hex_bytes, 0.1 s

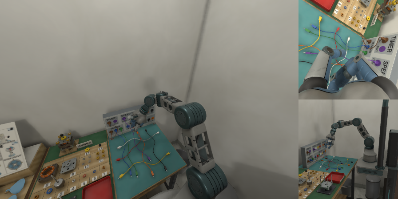R -121 546 520, -50 86 -7, -14 -1 99, 21, tips 0 -22 157, -23 0 94, 0 18 157, 17 0 122. Base. Camera 761, 0 51 86, 100 0 0

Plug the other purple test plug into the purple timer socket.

7BC7A982C8AE8166CDDDF800800800800800800800800800800800800800800800
